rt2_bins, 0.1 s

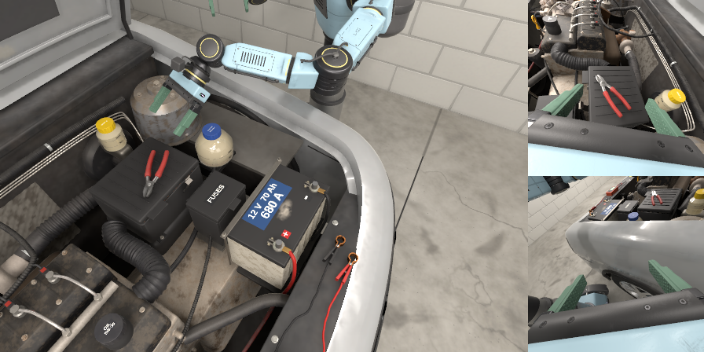R 414 -64 1017, 5 84 -55, 100 -9 -5, 110. L 677 432 989, 72 37 -59, 47 -89 0, 110. Camera 585 1103 1550, -15 -60 -79, -97 25 0

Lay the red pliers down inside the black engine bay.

0 128 128 121 128 128 128 0 128 128 122 128 128 128 0
